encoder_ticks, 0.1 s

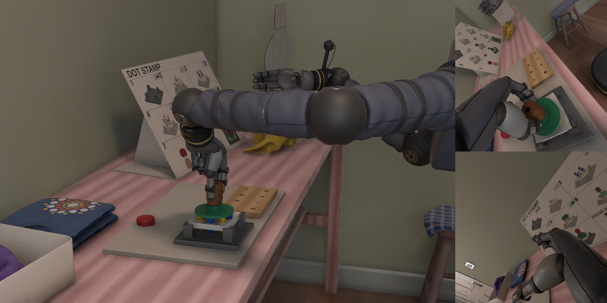R joints 25 25 10 100 -93 60 -132, 597 -226 260, 14 99 6, 99 -14 -3, 96, tips 15 -12 123, 21 106 124, 4 106 125, -13 107 122, -28 104 102. L joints 96 66 -101 86 127 -68 -68, 523 330 114, 0 0 -100, -18 98 0, 32, tips 15 -23 124, 24 -70 125, 6 -70 126, -11 -43 56, -22 -41 51. Torso joints 683. Base. Camera -49 1543 562, 39 -88 -26, -91 -41 0
2330,2332,2166,3187,993,2725,547,96,15,-12,123,21,106,124,4,106,125,-13,107,122,-28,104,102,3140,2801,902,3026,3493,1269,1270,32,15,-23,124,24,-70,125,6,-70,126,-11,-43,56,-22,-41,51,683,0,0,2048

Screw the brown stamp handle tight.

2329,2332,2167,3188,993,2725,548,96,15,-12,123,21,106,124,4,106,125,-13,107,122,-28,104,102,3150,2841,895,3090,3439,1348,1407,39,15,-20,124,24,-73,125,6,-73,126,-10,-43,56,-21,-41,52,683,0,0,2048
